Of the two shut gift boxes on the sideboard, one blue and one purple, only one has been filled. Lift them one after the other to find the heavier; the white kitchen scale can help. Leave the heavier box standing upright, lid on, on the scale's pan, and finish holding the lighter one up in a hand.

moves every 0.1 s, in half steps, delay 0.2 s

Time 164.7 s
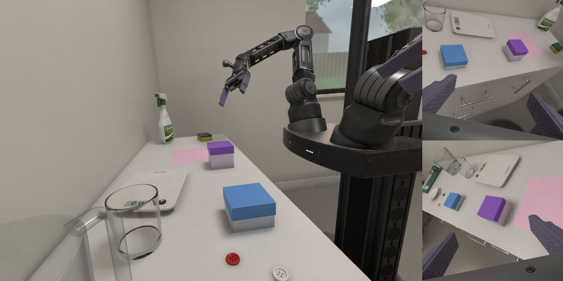C513 R520503453469561427433540563110e619435520 L573498333435560546543479588110e666444369

hold
R498504496502496502500 L492508500498498498500
R494510490504492504500 L480518501496494496500
R487520483506484506500 L462536504494486492500
R483528473508476508500 L446552505492480490500
R480534467512472509500 L436564505489478489500
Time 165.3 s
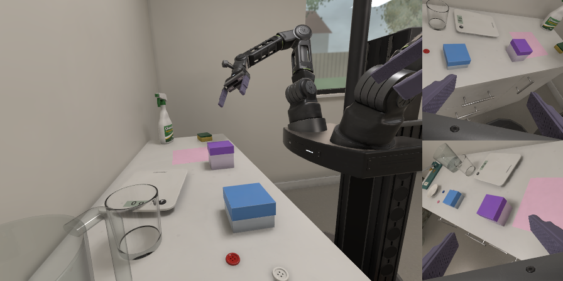C513 R518506451472563427428536559110e614433519 L569502334434563541538480590110e665442370

R478536467513470511500 L430570504487476487500
R480534467513470511500 L428570504487472487500
R480534467513468511500 L428570506487472487500
R480536467513468511500 L430570506485474487500
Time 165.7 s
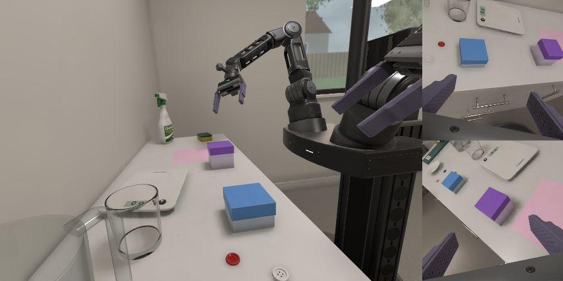C513 R514513444483568428414525544110e599431513 L554517334435572524519485597110e657437370

R480536467513470511500 L430570504485474487500
R480534467513470511500 L434568503487474487500
R480534469515470511500 L438564503487474487500
R478534469515470511500 L448554505490478491500
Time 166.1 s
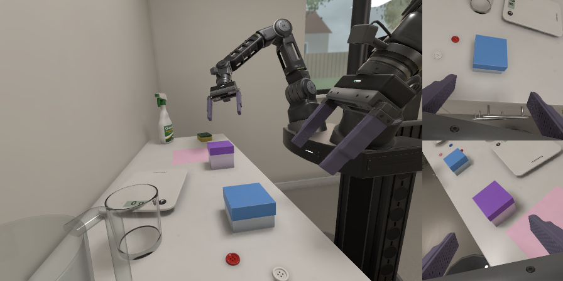C513 R509521436494574432404514524110e584430504 L539532335441581505499494600110e641431366

R478534469513468511500 L462538506492486494500
R482534469513470511500 L478520503496492496500
R483534471513472511500
R485526475510476509500 L500498502
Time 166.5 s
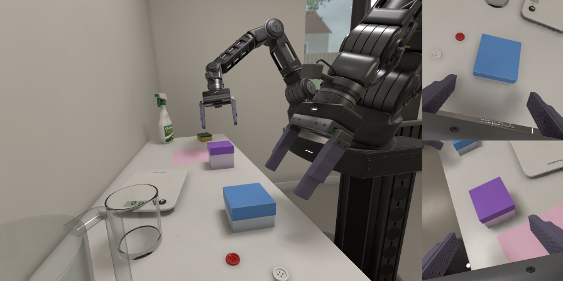C513 R504529429503580440400505501110e572433495 L530542336446584493487500599110e626429363

R489518483506482506500
R494510492502490504500
R498504498
hold
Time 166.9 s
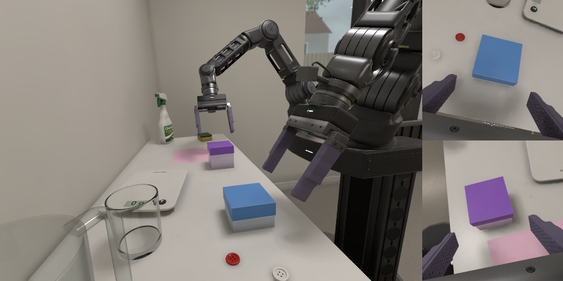C513 R502534425508584446401501487110e565436489 L530542336446584493487500599110e626429363

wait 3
R502498502 L502498502
R504496502 L504498502
hold
R502498502 L502498502
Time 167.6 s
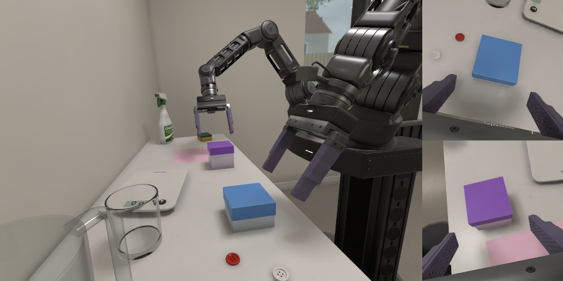C513 R502534425507584446401500487110e565436489 L530542336446584493487500599110e626428364

hold
R502500502500500500497 L502498500500500500495
R502506498 L498506500
R504520492500500500491 L492518500498500502486
R503534486 L486534501
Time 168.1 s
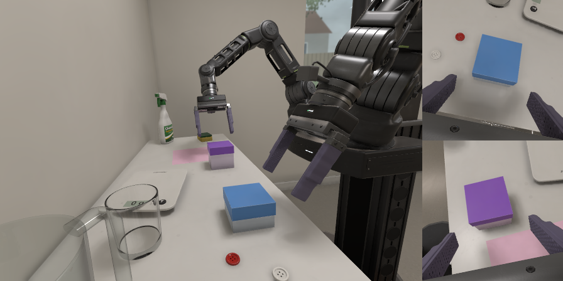C513 R502535425507584446401500487107e565436489 L530542336446584493487500599106e625429363

R505546482502500500495 L484544501500500500493
R505552480 L482544499
R505554478500500502495 L484540499500500500496
R505548482 L490532499
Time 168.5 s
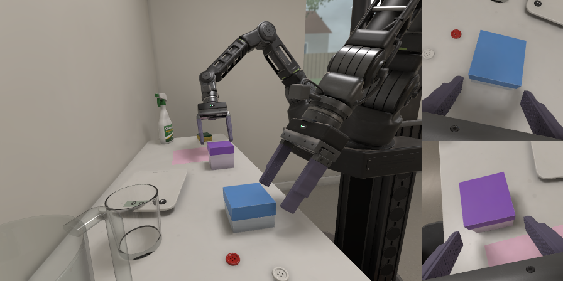C513 R502544421508584447401501487096e561439485 L526551336446584493487500599090e617431356

R505540486500500500495 L496526500
R503532490 L500516500e491510480
R502526494 L500504500500500502500e499506488
R504516498 Le500504494
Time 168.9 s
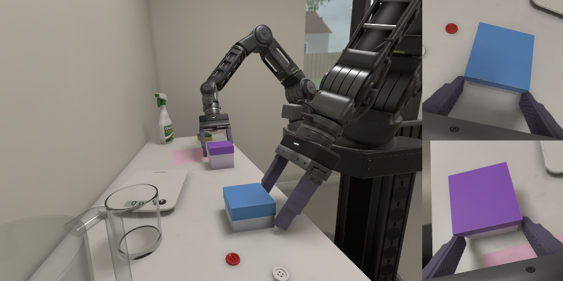C513 R503553417508584447401500487086e557442483 L524557336446584493487500599086e611432353

R502506500
hold
hold
R502498500500500500496 L502500502500500500496
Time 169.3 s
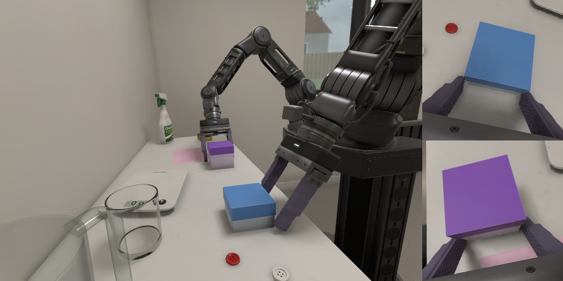C513 R503556416507584446401500487086e555443482 L524557335446584493487500599086e612433352

hold
hold
hold
L502500502500500500496
R500498502500500502496
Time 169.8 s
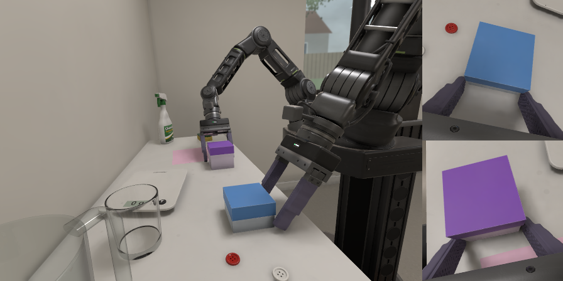C513 R503556416508584447401500487083e555443482 L524557336446584493487500599082e612433352

L502500502500500500496
R502498502500500500496
L502500502500500500496
R502498500500500500496
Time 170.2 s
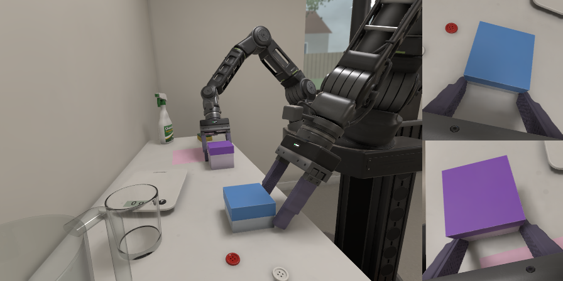C513 R503556416507584447401500487076e555443482 L524557336446584493487500599077e612433352

L502500500500500500496
R502498502498500500496
L502500500500500500496
R500500502500500500505
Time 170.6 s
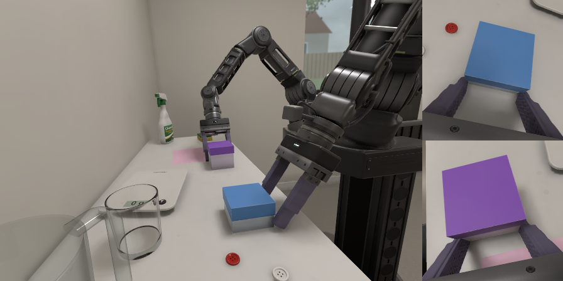C513 R503556416507584446401500487075e555443482 L524557336446584493487500599075e612433352

L502500502500500500505
R502498500
hold
hold
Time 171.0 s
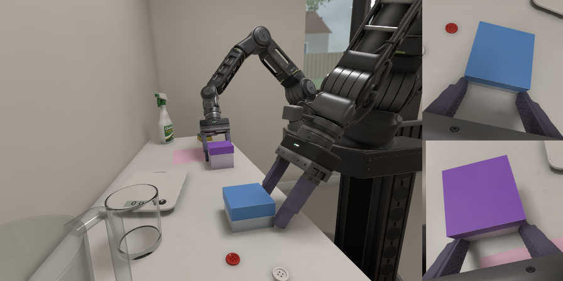C513 R503556416507584446401500487074e555443482 L524557336446584493487500599074e612433352

R502486502500502500500
R502468502500504500500
R498448498500506500500
R494434494500508500500
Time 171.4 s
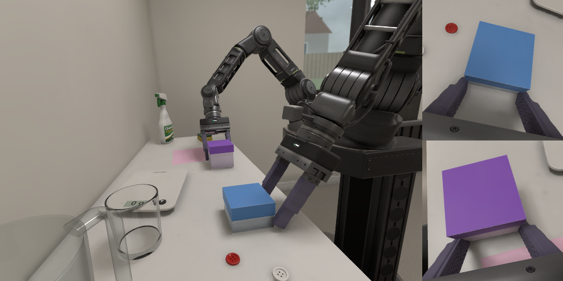C513 R503553416506584446401500488074e557442483 L524557336446584493487500599074e612433352

R479442485500516500500
R460460470500526500500
R448478461500534500500
R444492457498538502500
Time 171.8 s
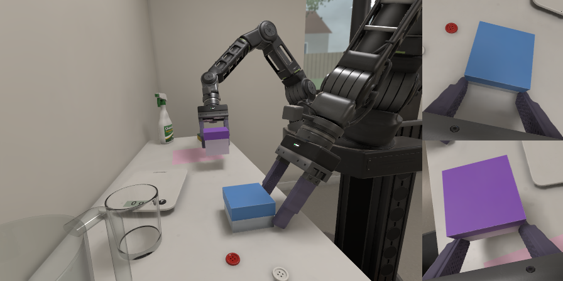C513 R498542413500584446400500501074e562438481 L524557336446584493487500599074e611433352

R442498455498538502500
R442498457500538502500
R442498457500538502500
R442498459500538502500
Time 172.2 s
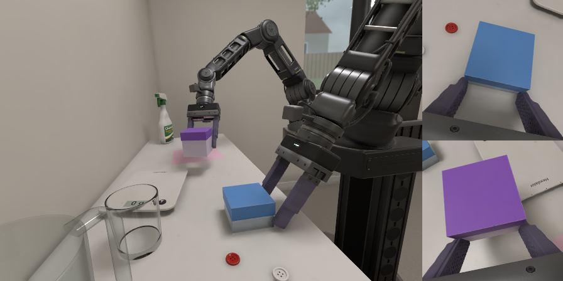C513 R487541404487584448403501525074e560440475 L524557336446584493487500599074e612433352

R442498459500538502500
R442498459500538502500
R442500459500538502500
R442500459500538502500 L500500500
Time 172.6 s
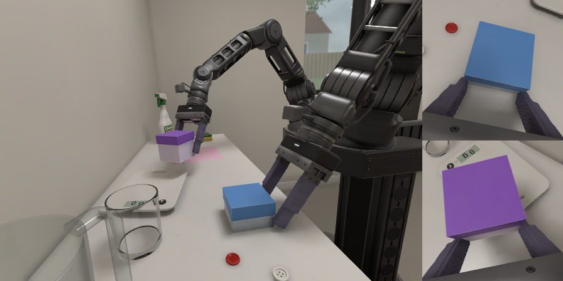C513 R472541393471584455416500555074e560445458 L524557336446584493487500599074e612433352

R446504463498536502500
R450514466498534502500
R465530478500526502500
R483546489500516502500
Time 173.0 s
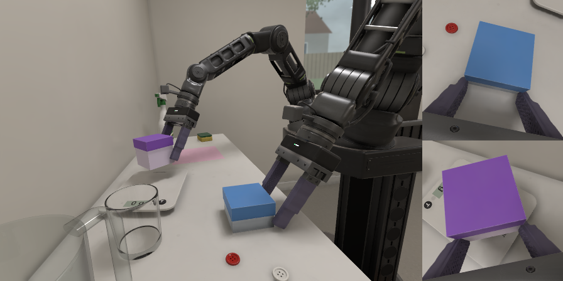C513 R460542384459584464434500575074e559455443 L524557335446584493487500599074e612433352

R496544500500510500500
R500532504
R500516504
hold
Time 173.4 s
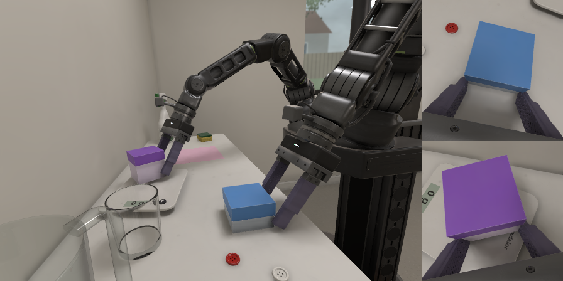C513 R457551383456584468441500581074e558462438 L524557335446584493487500599074e612433352

R502500502
hold
R502500502500500500512
L502494502
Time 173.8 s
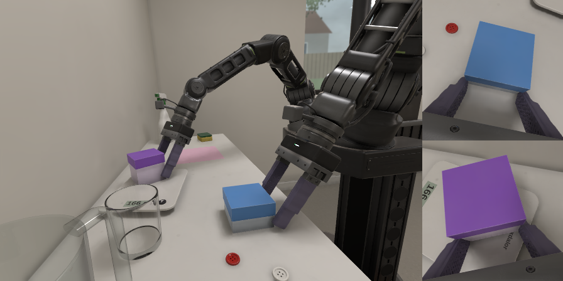C513 R457552383456584468441500581074e558462438 L524557335446584493487500599074e611433352

L502482502
L500462502
L500446502
L502440504
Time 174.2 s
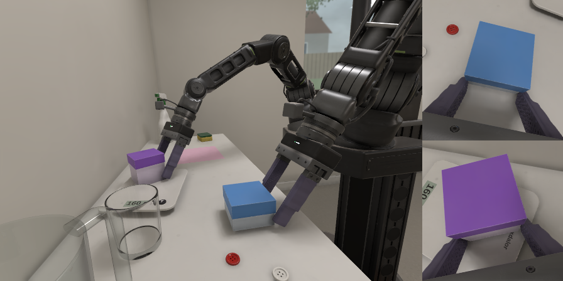C513 R457552383456584468441500581086e558462438 L524555335446584493487500599074e612432353

L502440502
L500448502
L500460502
L500474502
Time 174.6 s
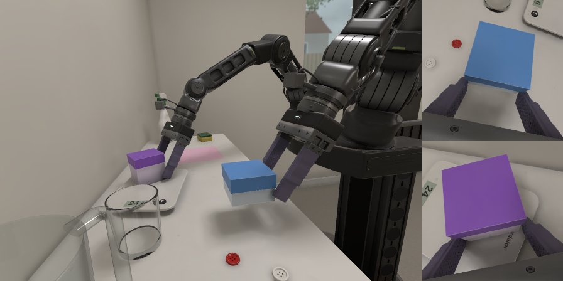C513 R457552383456584468441500581086e558462438 L524541335446584493487500599074e621428363

hold
hold
hold
R502498502498500500496
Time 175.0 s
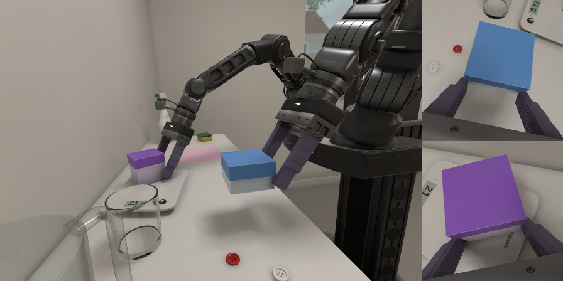C513 R457552383456584468441499581086e558462438 L524538335446584493487500599074e622428365

hold
hold
hold
R502498502500500500496
hold
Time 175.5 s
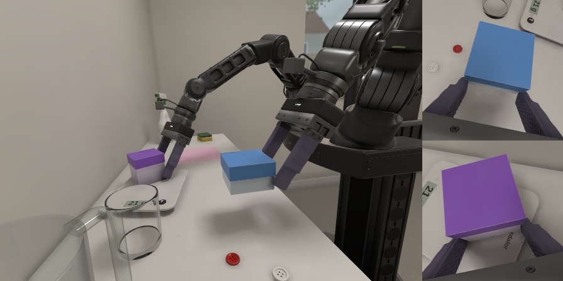C513 R457552383456584468441500581082e558462438 L524538335446584493487500599074e622428365

R502498502500500502496
hold
R502498502500500500496
hold
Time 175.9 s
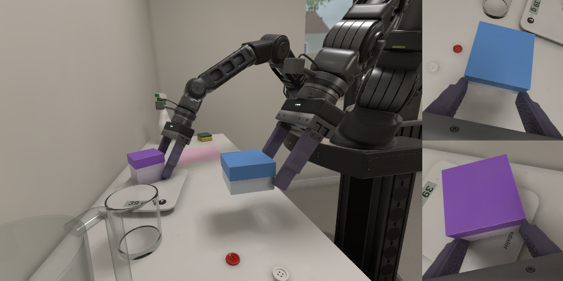C513 R458552383456584468441500581076e558462438 L524538335446584493487500599074e622428365

R500498504500500500496
R500498504500500500505
R502498502
hold
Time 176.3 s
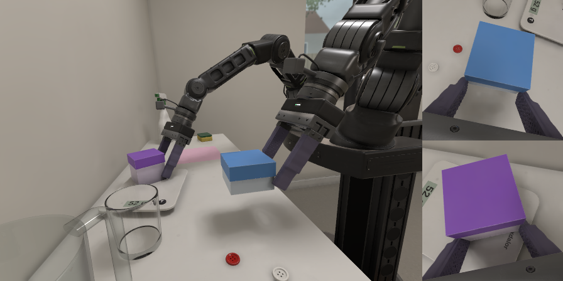C513 R457552383456584468441500581075e558462438 L524538335446584493487500599074e622428365

hold
R500482502 L487498511498504500500
R500464502 L469498520498510500500
R502444502 L447500531500516502500
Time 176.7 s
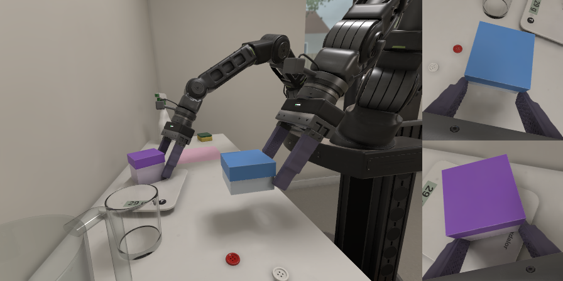C513 R458552383456584468441500581074e558461438 L524538336446584493487500599074e621428364

R504432504 L430502542500520502500
R509426516 L416502548500522502500
R516430533 L412502550500522502500
R527438553 L411500553500524502500
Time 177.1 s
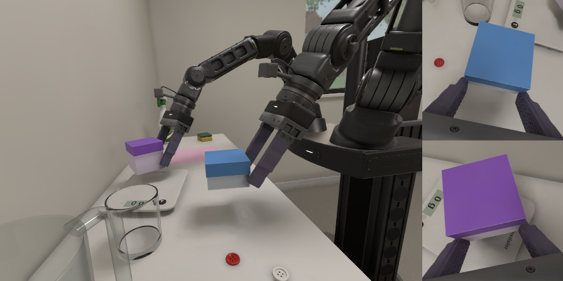C513 R458539383456584468441500581074e562456440 L511539343446584500500500600074e612431355

R535450568 L413500552500524502500
R542458578 L413502552500524502500e425534476
R542464582 L412502550500524502500e419534490
R540466580 L413500552498524502500
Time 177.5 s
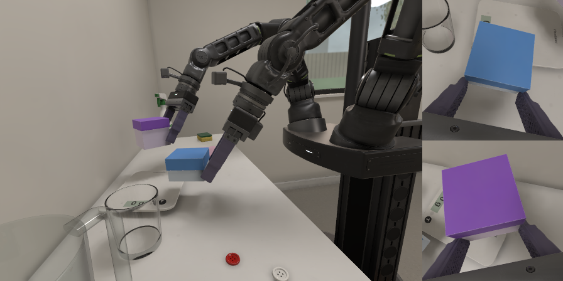C513 R464527395456584468441500581074e570442450 L491540353446584510518500598074e597439347

R538470574 L416504550498524502500
R531478559 L426514542500522502500
R520486539 L440528533500518502500
R509492520 L465538522500512502500
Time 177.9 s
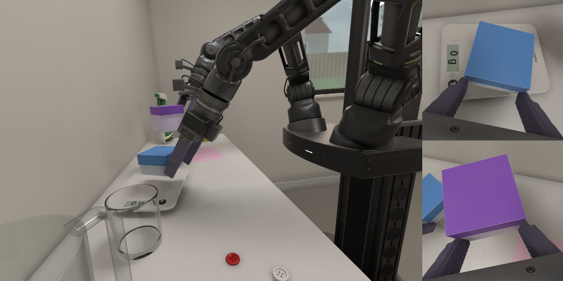C513 R472520411456584468441500581074e578433462 L472542364449584519536500593074e580448345

R504496508 L490544508500506502500
L502534500
L502520500
L502506500500500500500
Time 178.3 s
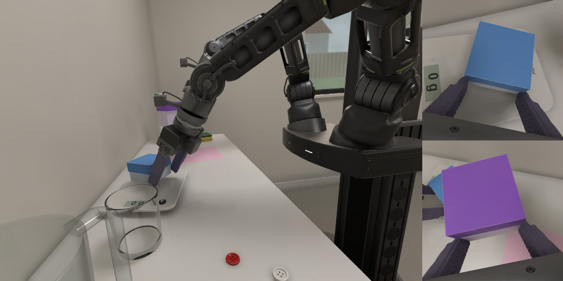C513 R474519415456584468441500581074e579432463 L465551368451584523543500590074e574455344

L502500502
hold
hold
L502500502500500500512
